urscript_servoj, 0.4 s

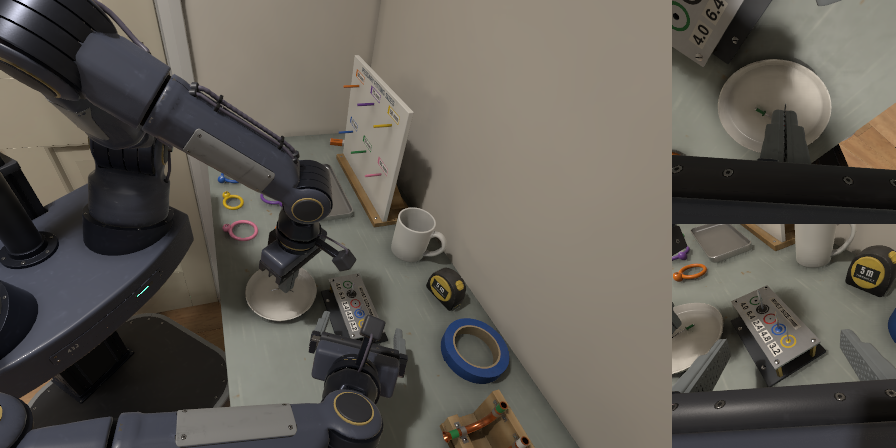R joints 1 81 40 50 3 61 86, 573 159 70, -24 85 -47, 96 27 0, 110. L joints -53 58 -72 107 40 62 139, 415 180 57, -14 -2 -99, -16 -99 5, 1. Torso joints 466. Camera 645 -166 591, -29 68 -67, 88 47 9
servoj([0.0117, 1.4175, 0.7027, 0.8644, 0.0444, 1.0670, 1.5046]) # right
rq_move(1) # right
servoj([-0.9279, 1.0200, -1.2647, 1.8605, 0.7061, 1.0760, 2.4270]) # left
rq_move(253) # left
set_torso([0.466])

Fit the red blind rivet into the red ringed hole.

servoj([0.0070, 1.4234, 0.7042, 0.8536, 0.0449, 1.0670, 1.4986]) # right
servoj([-0.9869, 0.8567, -1.2464, 2.0250, 0.8140, 0.7400, 2.1767]) # left
rq_move(246) # left
